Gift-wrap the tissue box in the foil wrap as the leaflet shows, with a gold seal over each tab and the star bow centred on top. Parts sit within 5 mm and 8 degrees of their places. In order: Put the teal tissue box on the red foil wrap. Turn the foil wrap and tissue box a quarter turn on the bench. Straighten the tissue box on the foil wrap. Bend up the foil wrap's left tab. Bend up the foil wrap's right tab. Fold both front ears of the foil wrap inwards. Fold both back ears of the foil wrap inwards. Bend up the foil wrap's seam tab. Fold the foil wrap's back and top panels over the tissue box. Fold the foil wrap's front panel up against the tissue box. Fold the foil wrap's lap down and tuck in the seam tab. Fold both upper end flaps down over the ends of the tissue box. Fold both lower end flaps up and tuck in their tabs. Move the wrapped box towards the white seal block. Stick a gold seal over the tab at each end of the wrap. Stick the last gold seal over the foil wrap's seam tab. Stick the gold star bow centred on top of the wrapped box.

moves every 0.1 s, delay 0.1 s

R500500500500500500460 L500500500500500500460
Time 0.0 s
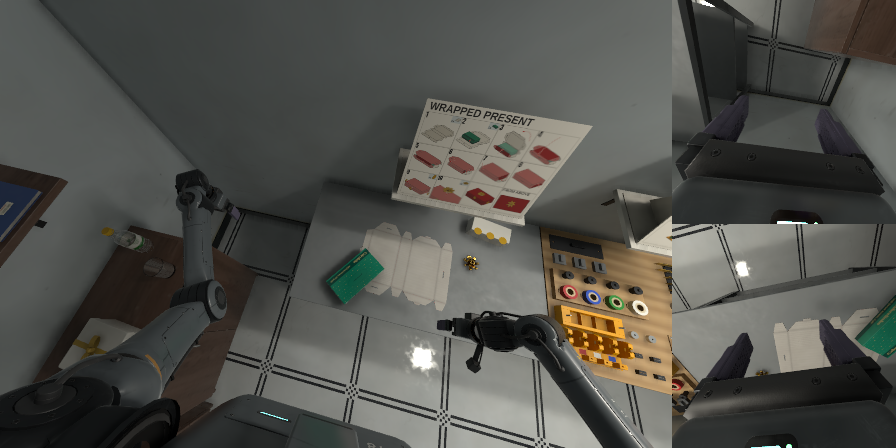C568 R590709240500600500403500523094e617613176 L387705342500600500403500524094e415643256

R492501507501493501460 L504499496501504505460
R479503517501481502460 L511497490502511514460
R467504527503471503500 L519496483502517521460
R458505534504464503460 L524495480502522525460
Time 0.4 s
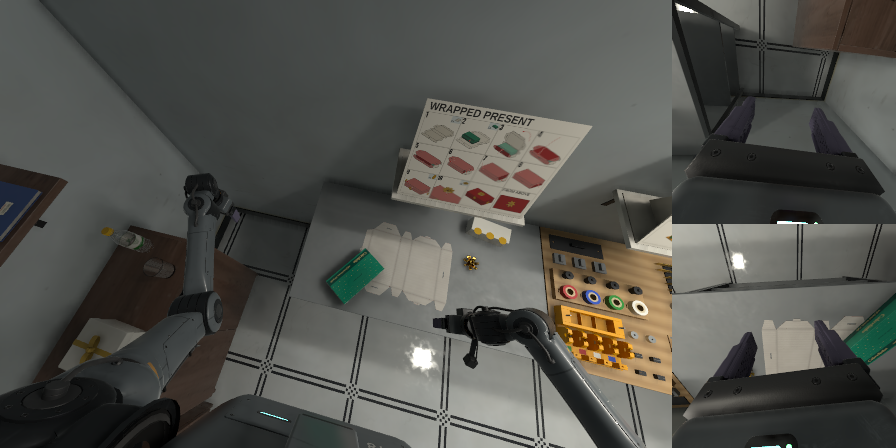C568 R584709245498600501400498504074e615616179 L390704339486599503407486534070e413646250

R454506537505459503460 L529495479501524526460
R453505539507457502460 L531494478500525525460
R453504541509457500460 L531494478499525523466
R453504541511455497469 L531494478499526520500
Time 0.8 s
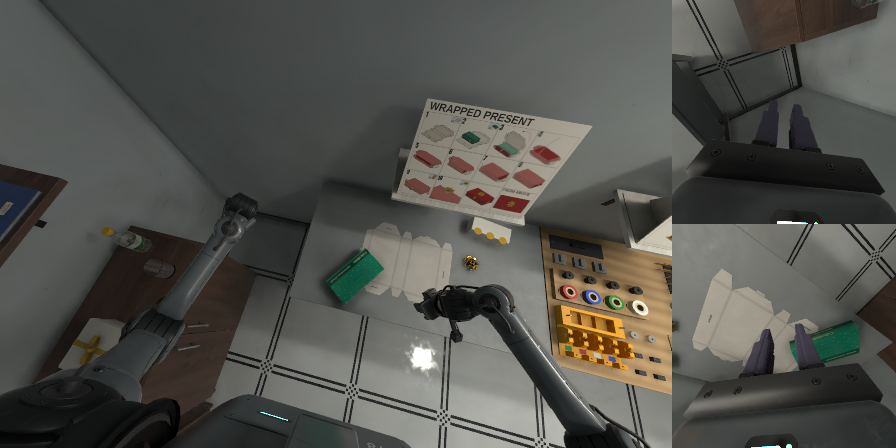C568 R564712262492599507417497445024e607627192 L403701329452586516438454563012e393643239

R453503542513454495500 L532493480500528517500
R456502542514454492500 L532494482501529513500
R459500540514455490500 L531495484502529509500
R463498538515457488500 L529495488502528505500
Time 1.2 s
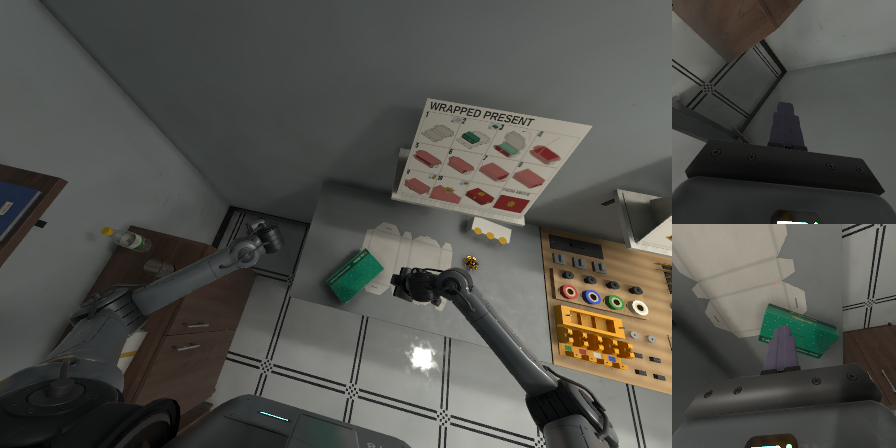C568 R544713280492598520472517406000e599632207 L418699319445573539481443580000e378630249

R468497535515460486500 L527496490501528503500
R473496530514464486500 L523497492500526501500
R477495526512469487500 L519497494500523501500
R479495524512470487500 L518498495499522501500
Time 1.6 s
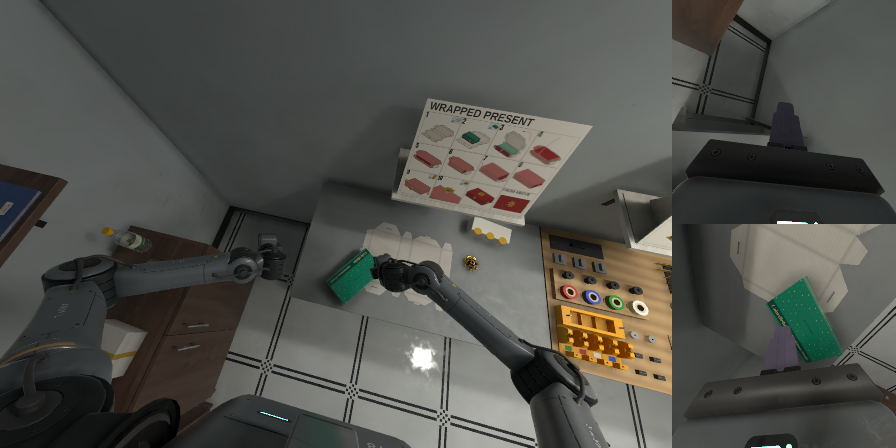C568 R530712295495593536533536413000e595631220 L429698314462571560517442579000e372616262

R479492527514468484500 L518499494496525501500
R478490529515465482500 L518501491492528503500
R478488529515465482500e494476537 L515502491488528505500e499475514
R481487527515467482500 L513504491484528506500e492486501
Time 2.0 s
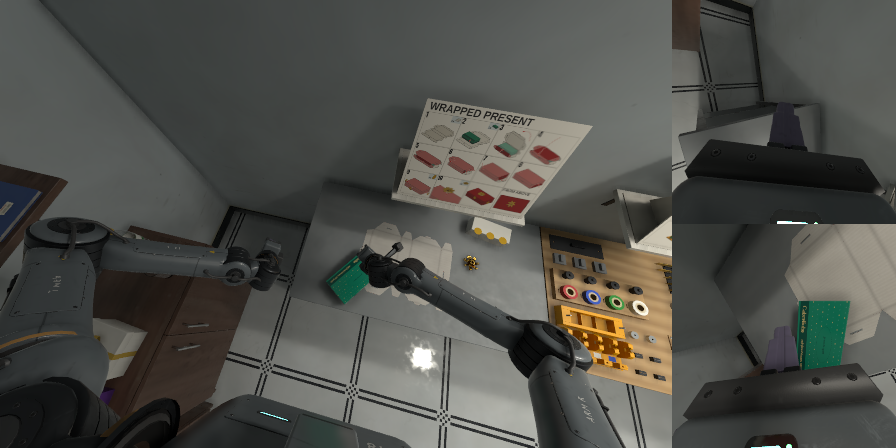C568 R520708307495585553578537449000e592625233 L437697311485575565549449571000e374601277

R484487524514470483500 L511505491479528506500e492492497
R484488521513472485500 L508505491476526507500
R486486522513473486500 L506504492472527508500
R487484522514474485500 L505503491468529507500
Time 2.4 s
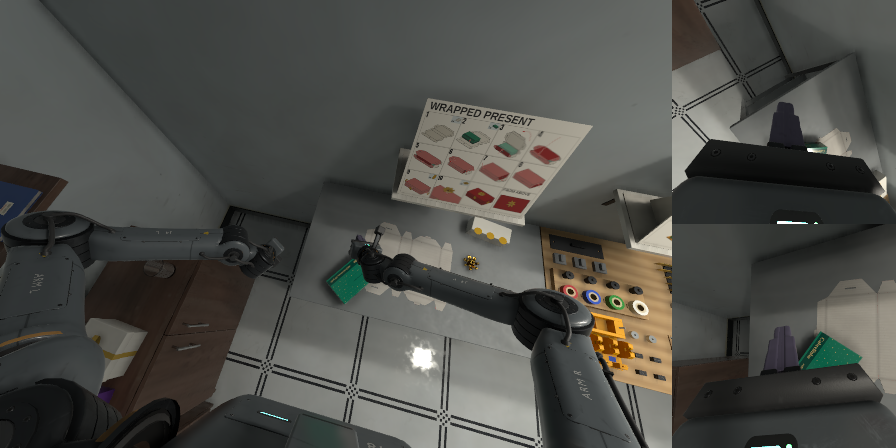C568 R513703318487574566598520497000e589614246 L441699307499591541580476555000e373597278

R489486519513479487500 L503501491470525505500
R492490513510485491500 L501501493477519503500
R496495506506491495500 L501501496486511501500
R498498502 L501500499494504501500
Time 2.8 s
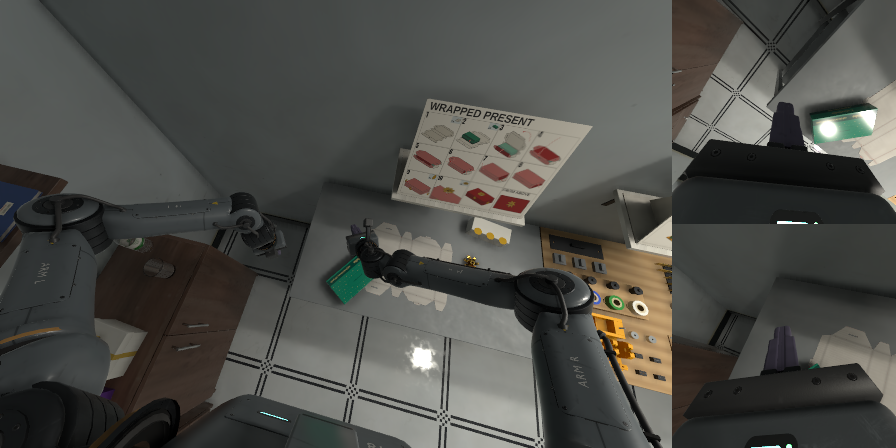C568 R509697325479565573596501526000e586607254 L442700303500600503596499529000e379594284

R499500500
hold
hold
B500496503
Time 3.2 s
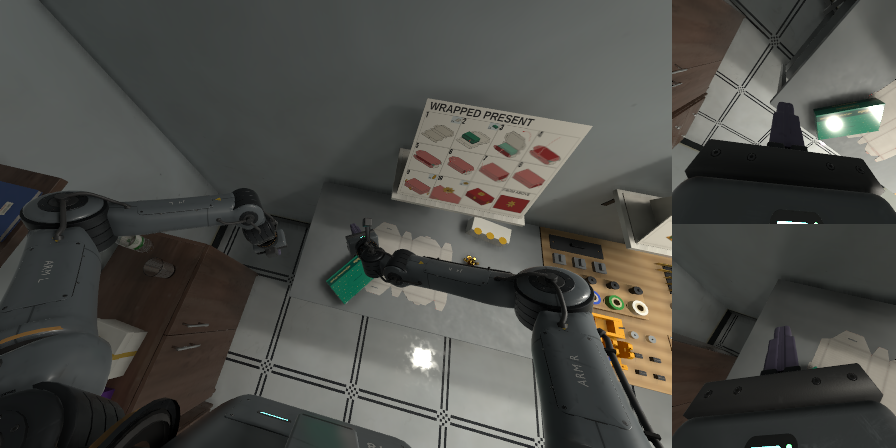C568 R509697325479564574596500528000e585606255 L442700303500600500596500528000e381594286

B499488508
B499477516
B499466523
B499456530
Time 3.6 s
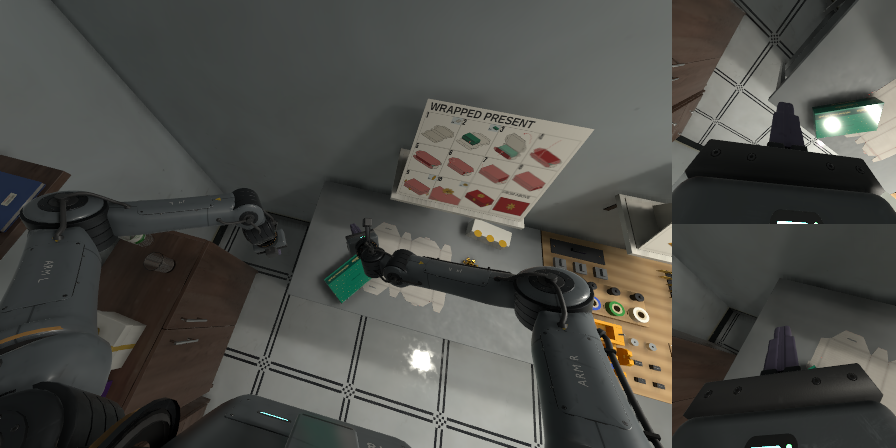C568 R509697325479564574596500528000e584606254 L442700303500600500596500528000e380594287

B499448535
B499442540
B499438543
B499435545
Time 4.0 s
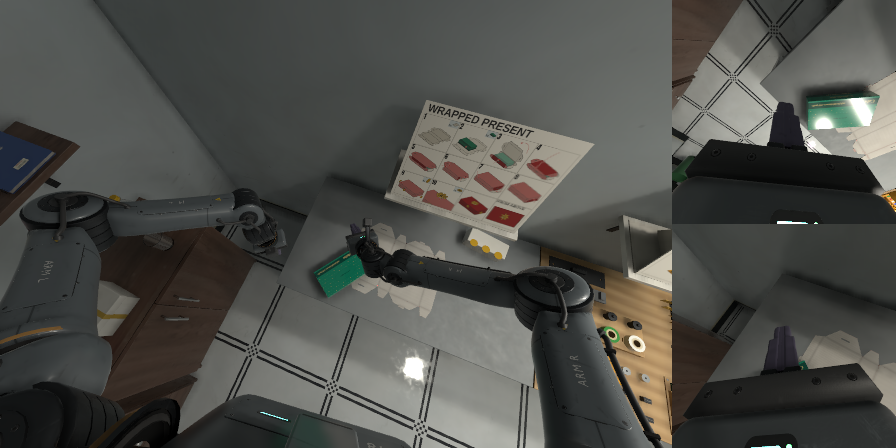C568 R509697325479564574596500528000e583606254 L442700303500600500596500528000e379594288

B499434545
B499436544
B499439542
B499444539
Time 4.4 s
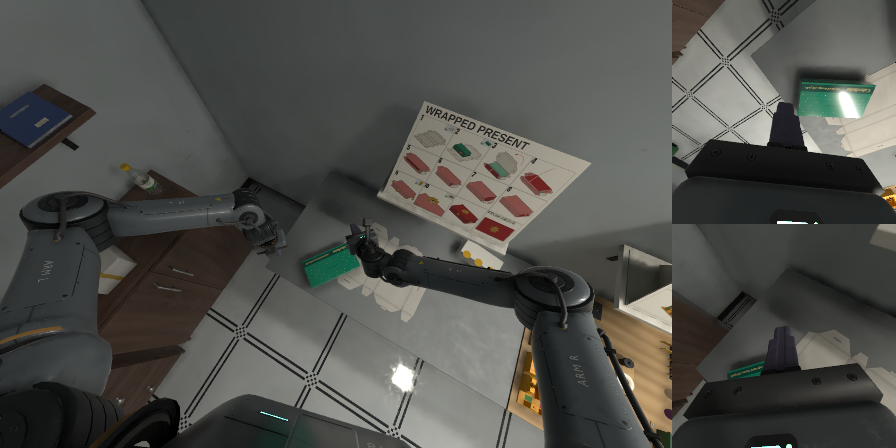C568 R509697325479564574596500528000e583606254 L442700303500600500596500528000e379594288

B499451534
B499460528
B500469521
B500479514
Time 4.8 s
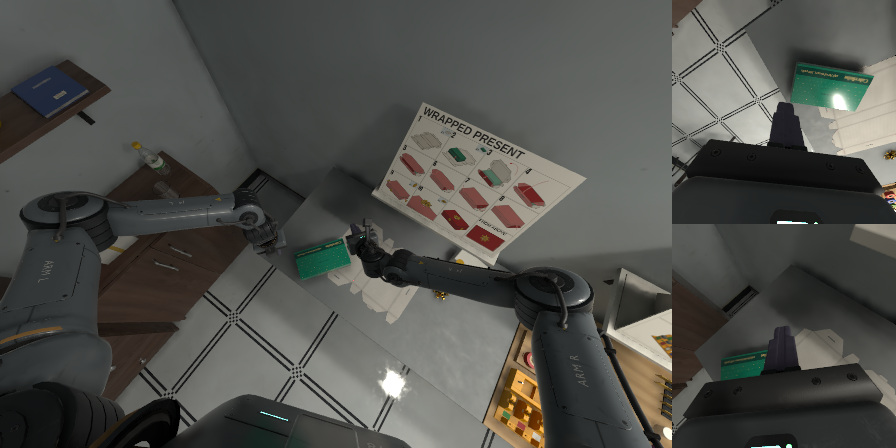C568 R509697325479564574596500528000e584606255 L442700303500600500596500528000e380594287

B500490507
hold
hold
hold
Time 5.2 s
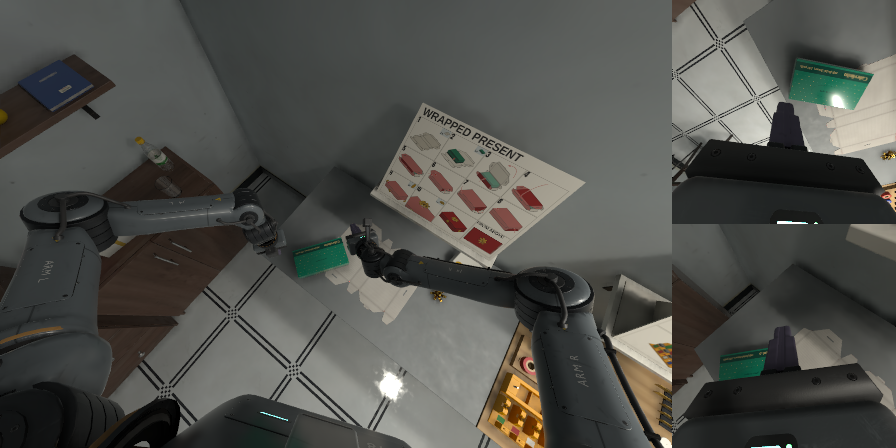C568 R509697325479564574596500528000e585606255 L442700303500600500596500528000e381594285

hold
hold
hold
R500502500 L500502500
R500507500e500507500 L500507500e500507500
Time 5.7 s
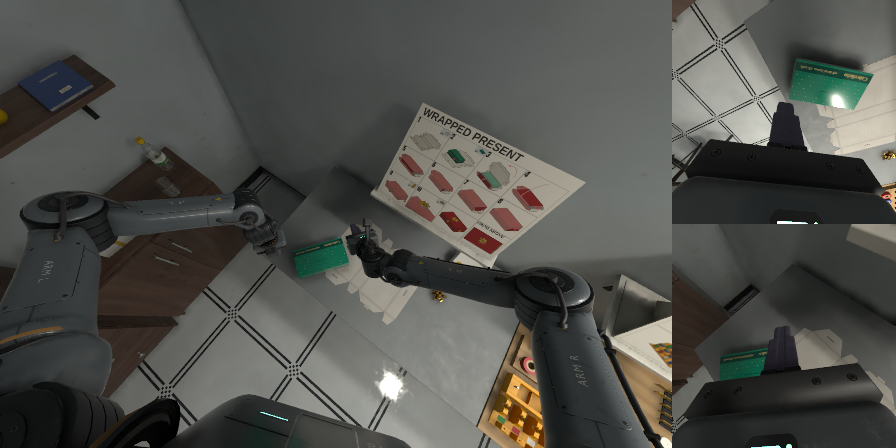C568 R509697325479564574596500528000e585606255 L442700303500600500596500528000e381594286

R500514500e501514500 L500514500e500514500
R500519499e500519500 L500519499e500520500
R500523500e499522500 L500523500e501522500
R500526500e498524500 L500526500e501523500
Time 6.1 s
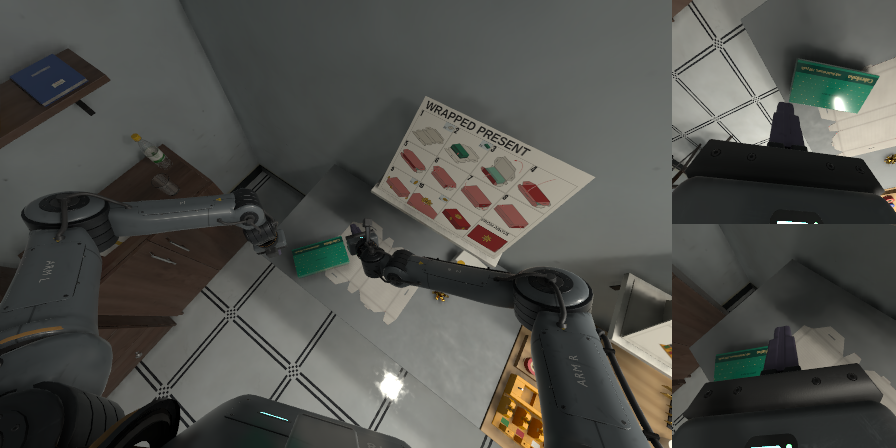C568 R509698325479564574596500528000e585605255 L442701303500600500596500528000e381593286

R500524500e499523500 L500524500e500522500
R500522500e500522500 L499522500e500522500
R500520501e500521500 L500521500e500522500
R500520500e500521500 L500521500e500521500
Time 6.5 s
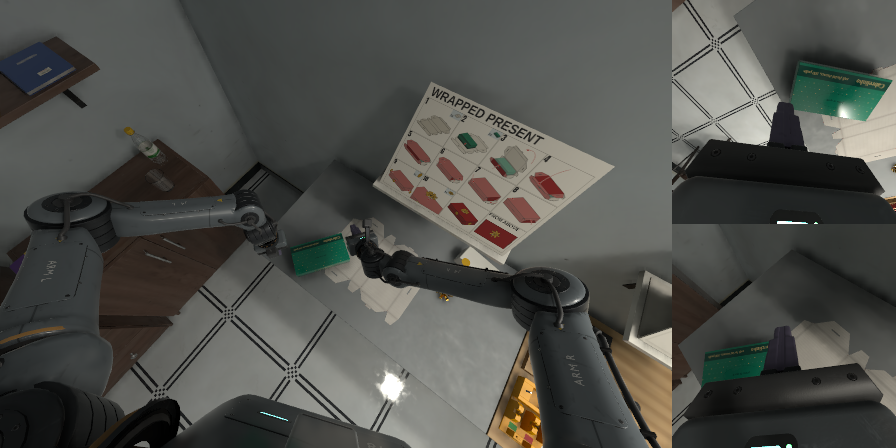C568 R509699325479564574596500528000e585606255 L442702303500600500596500528000e382593286

R500520500e500520500 L500520500e500520500
R500520500e500520500 L500520500e499520500
R500521500e500521500 L500521500e500521500
R500521500e500521500 L500521500e500521500
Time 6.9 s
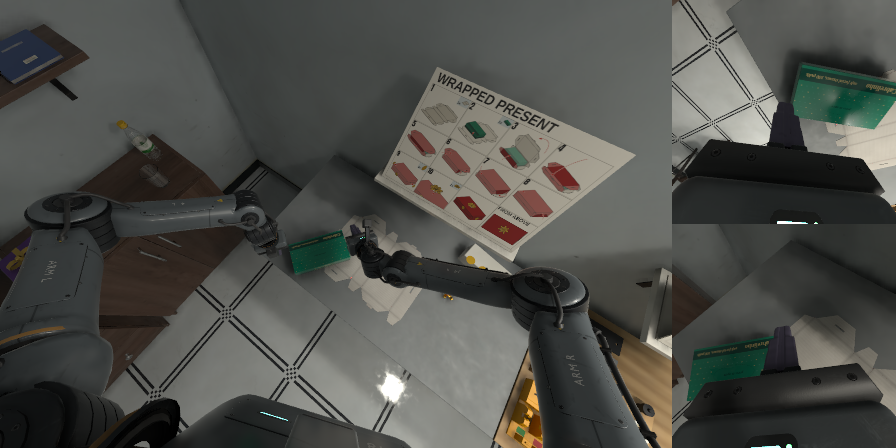C568 R509699325479564574596500528000e584606255 L442702303500600500596500528000e382593286

R500520500e500520500 L500520500e499520500
R500518500e501519500 L500519500e499520500
R500518500e501520500 L500518500e499520500
R500516500e502519500 L500516500e498518500
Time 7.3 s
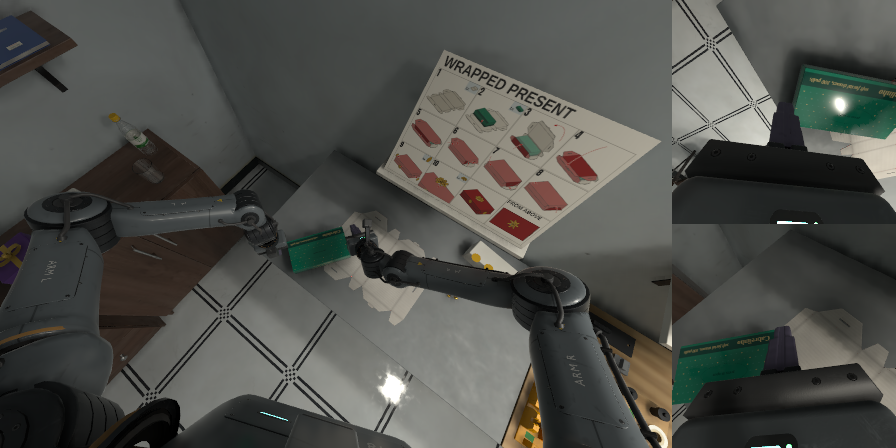C568 R509698325479564574596500528000e585605255 L442702303500600500596500528000e382593286

R500511500e502513500 L500511500e498513500
hold
hold
hold
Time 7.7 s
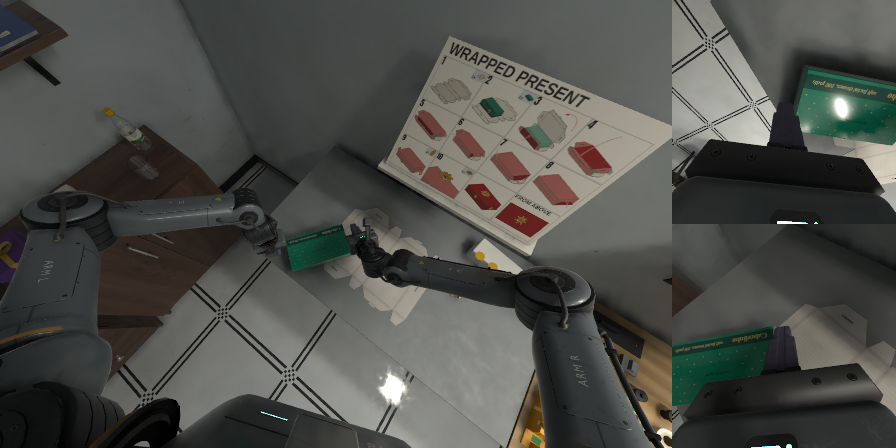C568 R509697325479564574596500528000e585606255 L442700303500600500596500528000e381594286

hold
hold
R500507499 L501506499
R499514498 L502513497
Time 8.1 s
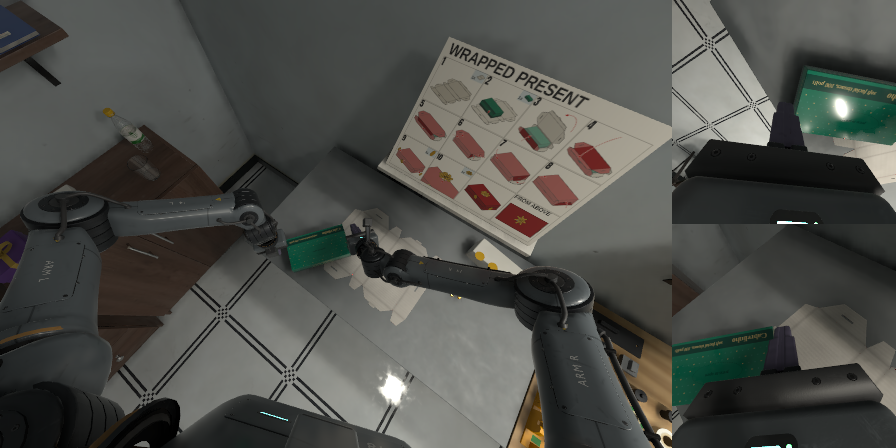C568 R509697325479564574596500528000e585606255 L442701303500600500596500528000e381594286

R498520496500499500500 L502520495
R498523496 L503525495500499500500
R498526497 L504526498
R496525498 L505525500
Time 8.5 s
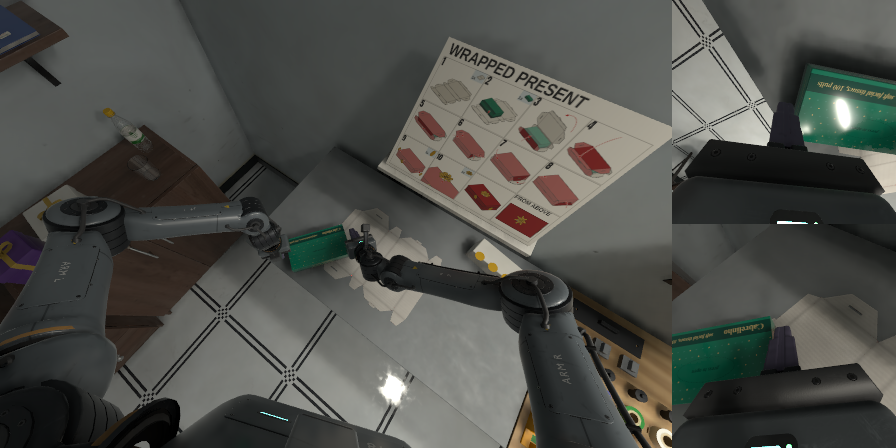C568 R508705324478564573596500528000e582610254 L443708302500600500596500528000e384598285

R494517498 L506517501
R493508497 L507507502
R493502498 L508502503
R494500499 L506501502
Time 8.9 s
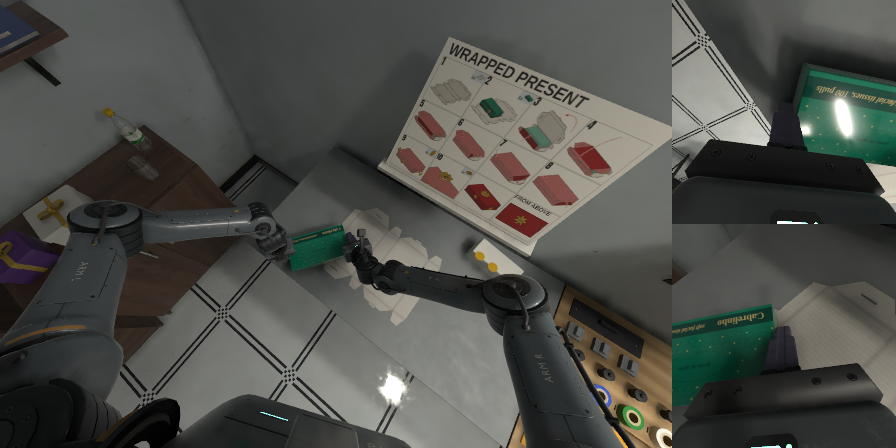C568 R505713323478564573596500529000e577615253 L446716302500600500596500529000e388603286

R497500499 L503500501
hold
hold
R497495499 L503494501
R498490499 L504489500
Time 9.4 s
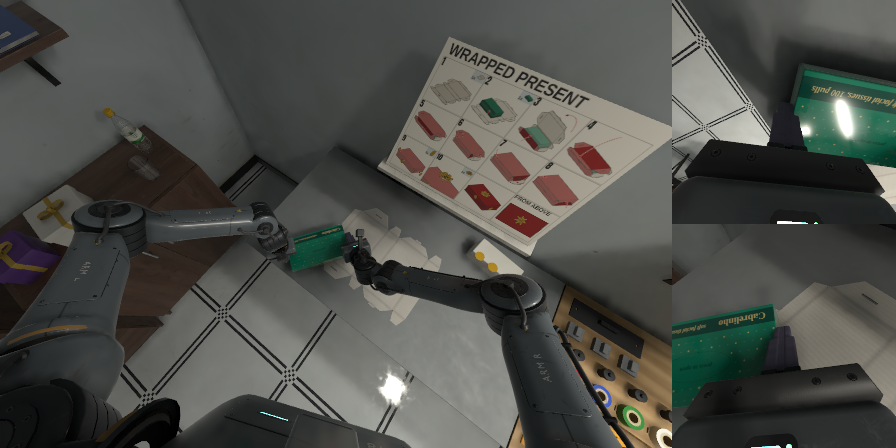C568 R505713323479564574596499528000e576616253 L447716302499600500596501529000e389603286

R505488499500497501500 L512488497501498499500
R514489498500495501500 L523489492500496499500
R524492496499493501500e527490492 L534492486500494499500
R530494496500492501500e531491488 L541494483500493499500
